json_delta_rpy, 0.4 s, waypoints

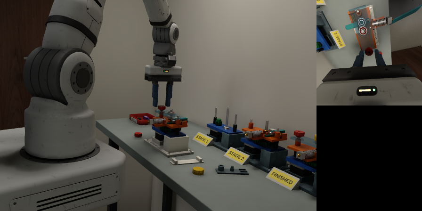R 481 165 137, -1 0 -100, -94 35 1, 33. Base. Camera -233 -660 349, 63 75 -20, 77 -64 5

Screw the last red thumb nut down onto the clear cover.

{"arm": {"position": {"x": -13.9, "y": 49.4, "z": -6.8}, "rotation": {"roll": 0.0, "pitch": -0.1, "yaw": 3.2}, "grip": 0.33}}
